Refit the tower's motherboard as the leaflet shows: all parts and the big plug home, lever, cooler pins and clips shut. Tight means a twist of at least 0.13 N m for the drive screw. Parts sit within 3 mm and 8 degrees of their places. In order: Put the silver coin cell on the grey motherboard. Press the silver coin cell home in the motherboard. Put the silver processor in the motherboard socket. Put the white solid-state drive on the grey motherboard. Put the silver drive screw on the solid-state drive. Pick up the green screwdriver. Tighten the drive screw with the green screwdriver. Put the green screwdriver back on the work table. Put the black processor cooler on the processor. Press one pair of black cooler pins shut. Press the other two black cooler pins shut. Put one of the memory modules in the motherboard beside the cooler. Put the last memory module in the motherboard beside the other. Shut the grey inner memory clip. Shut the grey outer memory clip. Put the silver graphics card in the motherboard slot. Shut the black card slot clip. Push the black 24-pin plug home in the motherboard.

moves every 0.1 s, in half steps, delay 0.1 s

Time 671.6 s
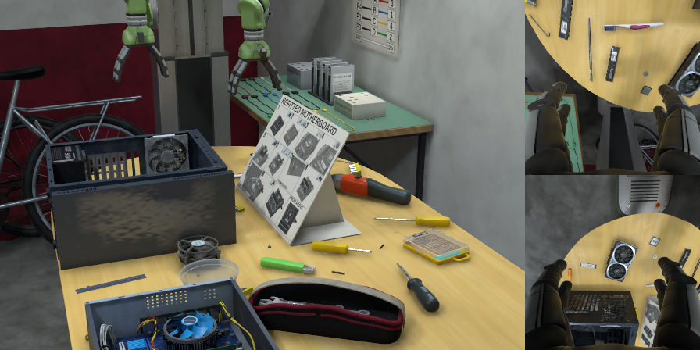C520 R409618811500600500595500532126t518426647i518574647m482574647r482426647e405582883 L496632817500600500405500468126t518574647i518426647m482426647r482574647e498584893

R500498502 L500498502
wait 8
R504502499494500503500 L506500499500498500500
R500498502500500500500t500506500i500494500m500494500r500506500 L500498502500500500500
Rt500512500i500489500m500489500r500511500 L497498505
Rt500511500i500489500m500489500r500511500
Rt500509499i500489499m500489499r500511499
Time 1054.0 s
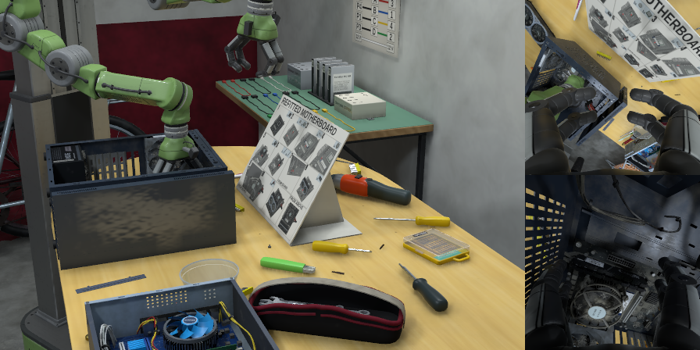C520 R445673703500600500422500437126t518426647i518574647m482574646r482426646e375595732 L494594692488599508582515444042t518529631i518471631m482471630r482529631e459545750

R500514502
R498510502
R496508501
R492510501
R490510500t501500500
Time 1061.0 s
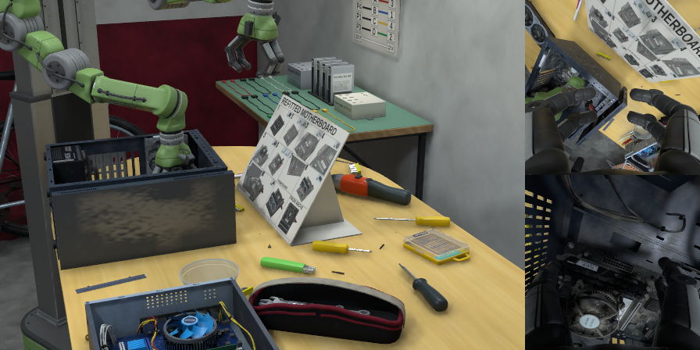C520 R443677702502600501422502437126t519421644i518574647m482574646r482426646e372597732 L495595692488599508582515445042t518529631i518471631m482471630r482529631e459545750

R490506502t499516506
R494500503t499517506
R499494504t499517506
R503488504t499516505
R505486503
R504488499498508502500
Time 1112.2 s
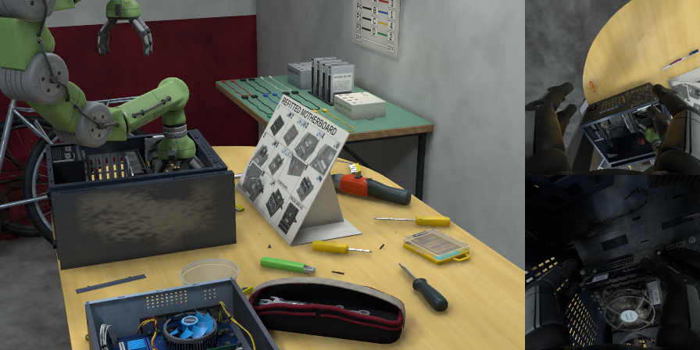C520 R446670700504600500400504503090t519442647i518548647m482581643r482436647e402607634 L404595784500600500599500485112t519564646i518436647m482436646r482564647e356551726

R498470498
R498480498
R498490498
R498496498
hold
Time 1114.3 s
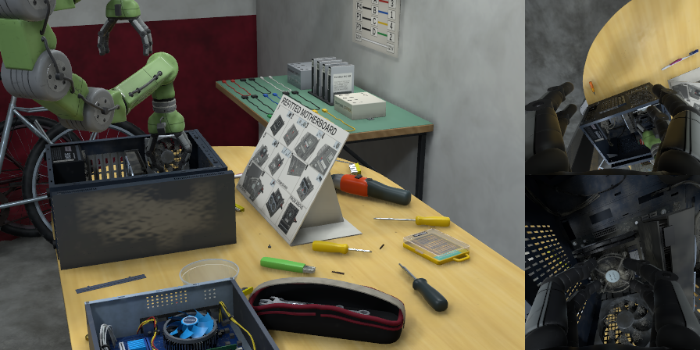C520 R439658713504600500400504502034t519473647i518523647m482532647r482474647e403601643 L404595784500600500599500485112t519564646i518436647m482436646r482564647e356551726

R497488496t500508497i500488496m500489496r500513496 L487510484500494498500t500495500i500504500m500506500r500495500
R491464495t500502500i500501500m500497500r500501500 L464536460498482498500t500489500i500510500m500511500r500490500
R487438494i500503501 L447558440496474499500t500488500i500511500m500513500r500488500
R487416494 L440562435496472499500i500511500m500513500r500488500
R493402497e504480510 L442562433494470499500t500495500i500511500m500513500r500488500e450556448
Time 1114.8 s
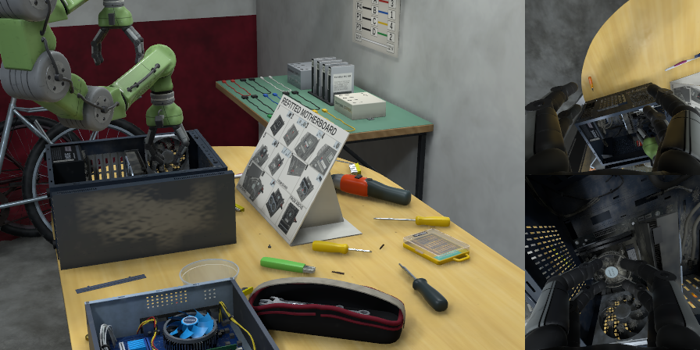C520 R438651712504600500400504502026t519478646i518520646m482523646r482480646e402600643 L398602777501600499600499496095t519555646i518444647m482445646r482555647e350560719

R509396503 L444564433492470501500t500496500i500511500m500513500r500488500
R515416505r500499500 L444566437492470501500t500495500i500511500m500506500r500489500
R511456502 L445566439494470501500t500493500i500505500m500505500r500495500
L442566435492470501500t500491500i500505500m500504500r500496500
R500496498 L442564433492472501500t500491500i500504500
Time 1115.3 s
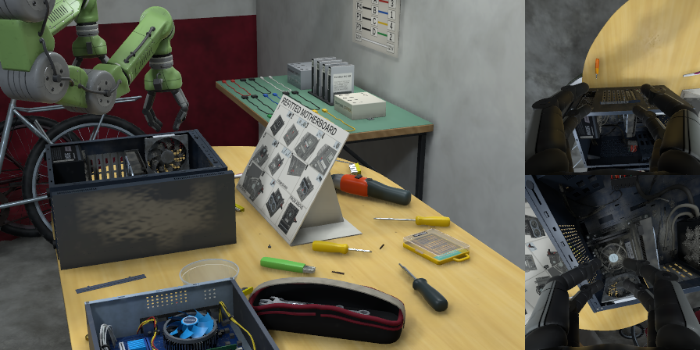C520 R439630713504600500400504502029t519477647i518523647m482523647r482477647e404592646 L382619760504600496597498524072t519546646i518459647m482460646r482539647e335577703

L452552445494476501500t500496500i500511499m500510499r500489499
L475526472i500501500m500501500r500499500
Re502482500 Lt500496500i500505499m500504500r500495499
Re500486500 L502500500498500502500t500498500i500497500m500496501r500504500
L502500498
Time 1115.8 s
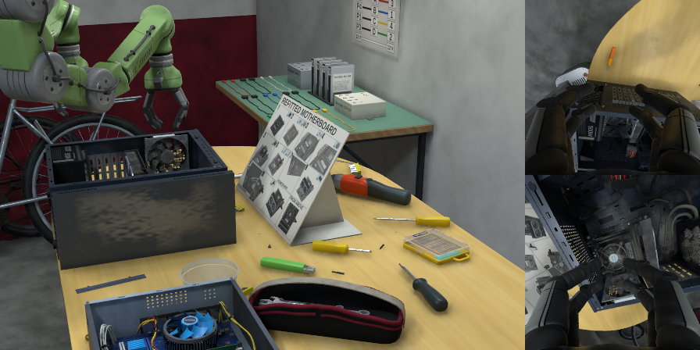C520 R439629712504600500400504502029t519477647i518523647m482523647r482477647e405591647 L372629750504600493592499539058t519538646i518465647m482466646r482534646e327585693

hold
hold
hold
hold
B500495497
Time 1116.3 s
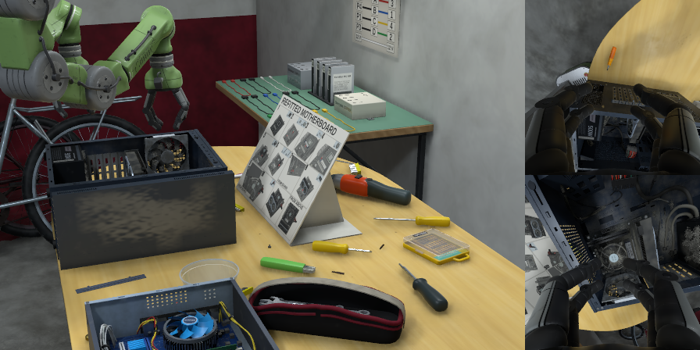C520 R439630713504600500400504502029t519477647i518523647m482523647r482477647e404590646 L373630750504600492592500539058t519537646i518463646m482463647r482537646e327585693

B500484490
B500471482
B500459475
B500451470
B499445466
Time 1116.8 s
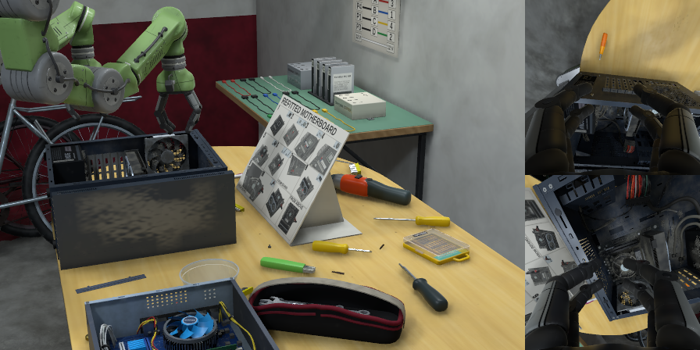C520 R448630704504600499400504506029t519477647i518523647m482523647r482477647e414590635 L383630744504600491593499536058t519537646i518463646m482463647r482537646e339585686

B499442465
B499441465
R492498501500500500500 B499445466
R496498501 B499451469
B500458474
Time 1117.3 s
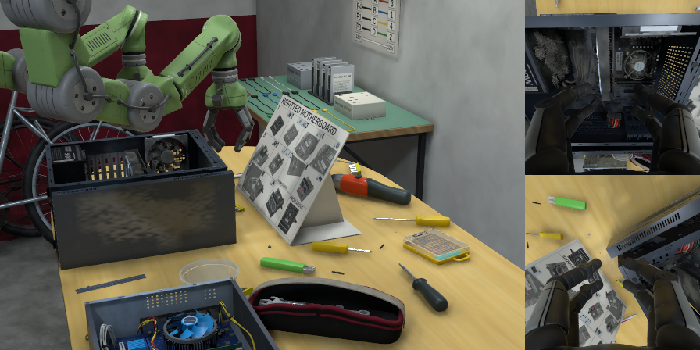C520 R482630661503600499402503520029t519477647i518523647m482523647r482477647e436590602 L424630710502600492597500522058t519537646i518463646m482463647r482537646e368585663

B500468480
B500480488
B500493495
hold
hold
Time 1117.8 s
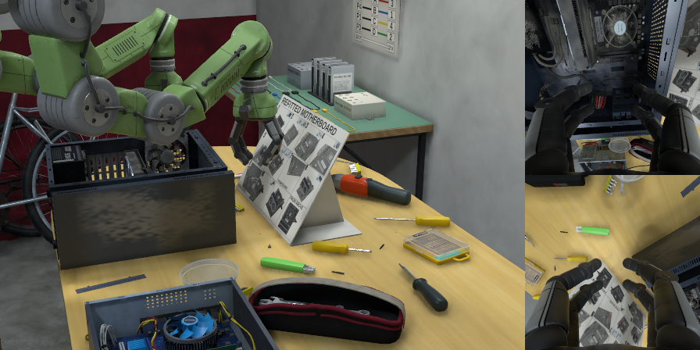C520 R496630641503600500404503527029t519477647i518523647m482523647r482477647e445590586 L440629693501600492599500516058t519537646i518463646m482463647r482537646e381585650

hold
hold
hold
hold
hold
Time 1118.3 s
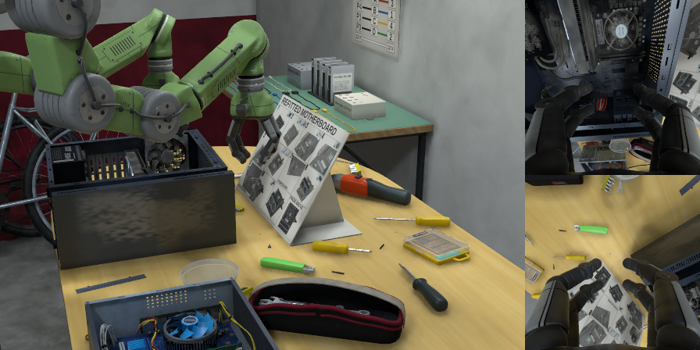C520 R495630642503600499404503527029t519477647i518523647m482523647r482477647e445590586 L439630695502600491599500516058t519537646i518463646m482463647r482537646e381585651

hold
L496502503
L493512505
L491522506
L492524503500498500500
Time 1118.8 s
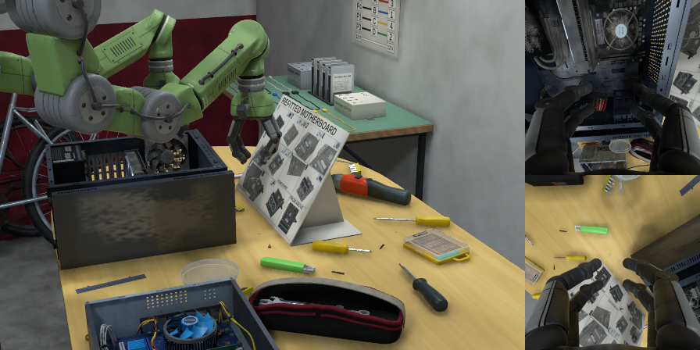C520 R495630642503600499404503527029t519477647i518523647m482523647r482477647e445590586 L439630695502600491599500516058t519537646i518463646m482463647r482537646e381586651

L496522499
L498522498
L498522498
L498512498
hold
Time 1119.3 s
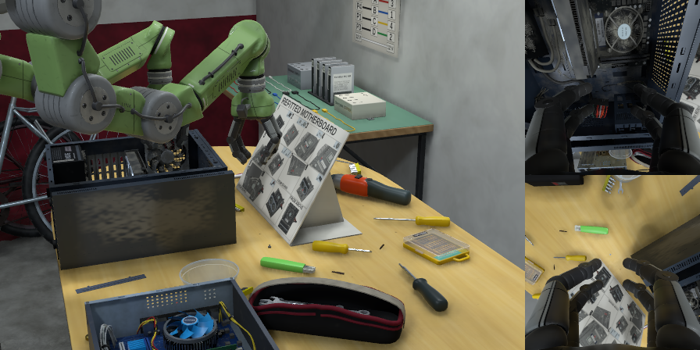C520 R495630642503600499404503527029t519477647i518523647m482523647r482477647e445590586 L438638696501600491599500517058t519537646i518463646m482463647r482537646e380589651

hold
hold
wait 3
L493512485473504497500
L487526472446510495500
L484530468436510493500
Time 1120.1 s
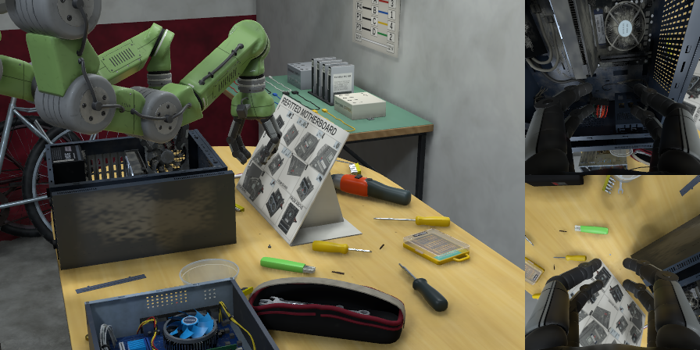C520 R495630642503600499404503527029t519477647i518523647m482523647r482477647e445590586 L438639694502599483599500516058t519537646i518463646m482463647r482537646e381589652

L484530468435508491500
L484530468441508490500
L486528468448506491500
L487522470456504493500
L488516476465504496500
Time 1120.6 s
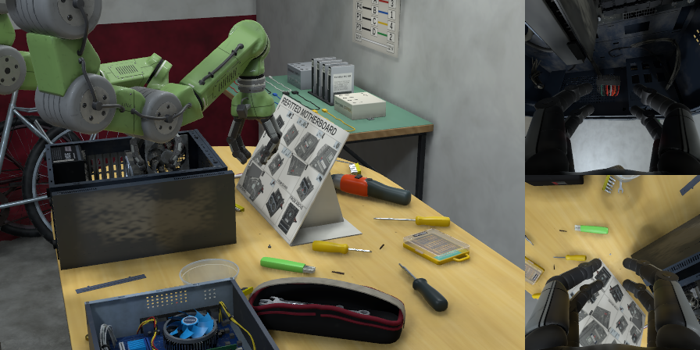C520 R495630642503600499404503527029t519477647i518523647m482523647r482477647e445590586 L434647684505573432600500507058t519537646i518463646m482463647r482537646e385585666

L492512477477502498500
L496510478490500500500
L499508484
L499502492500500500500
hold
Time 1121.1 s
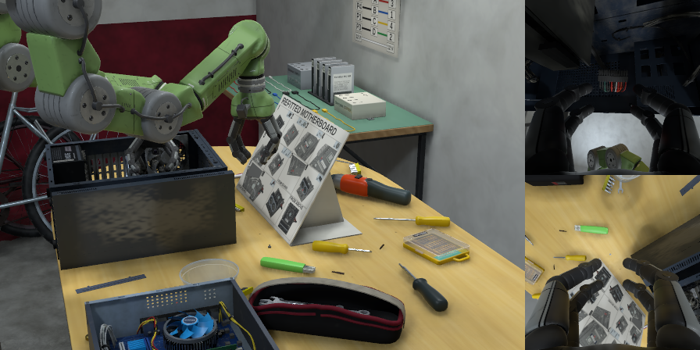C520 R495630642503600499404503527029t519477647i518523647m482523647r482477647e445590586 L432651679505559419600499505058t519537646i518463646m482463647r482537646e388585670

hold
hold
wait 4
L501498496
hold
hold
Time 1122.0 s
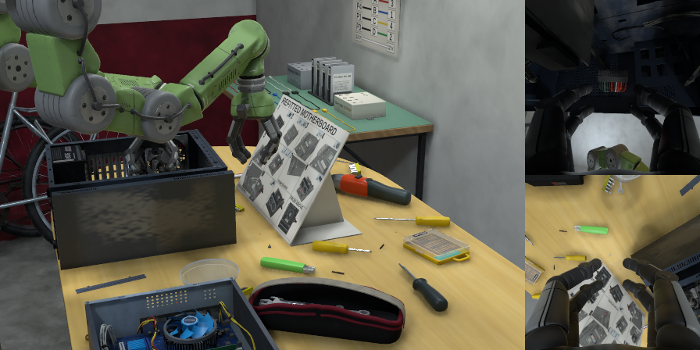C520 R495630642503600499404503527029t519477647i518523647m482523647r482477647e445590586 L432651678505559419600499505058t519537646i518463646m482463647r482537646e388585670

hold
L498510486504498497500
L498520476506496497500
L497520474504498497500
L500516478
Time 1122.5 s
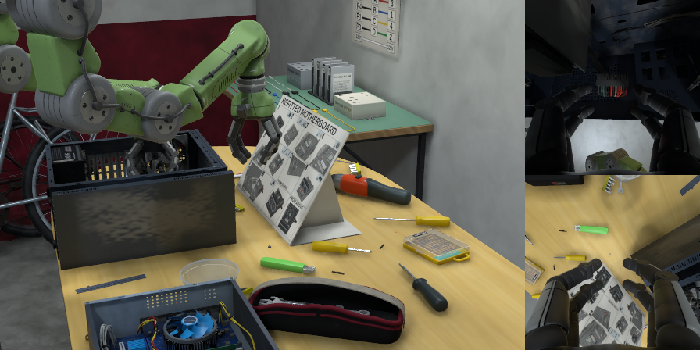C520 R495630642503600499404503527029t519477647i518523647m482523647r482477647e445590586 L433653676506561421600498507058t519537646i518463646m482463647r482537646e386589667

L500514480502500500500
L501512482
L500506488
hold
hold
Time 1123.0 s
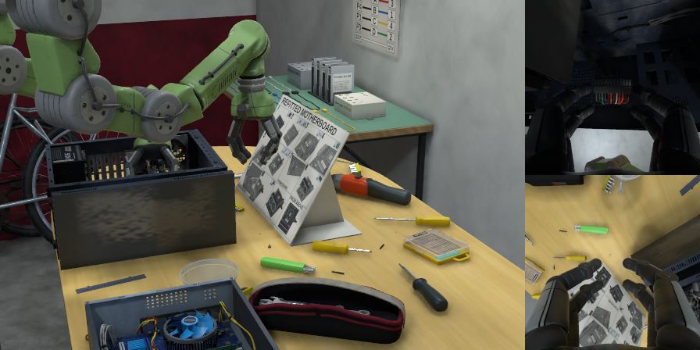C520 R495630642503600499404503527029t519477647i518523647m482523647r482477647e445590586 L433657672507562422600497507058t519537646i518463646m482463647r482536646e384593663

Lt500495500i500505500m500506499r500495500
Lt500489500i500511500m500511500r500489500
Lt500488500i500512500m500512500r500488500
Lt500495500i500504500m500512500r500488500
Lt500498499i500503499m500501500r500499500
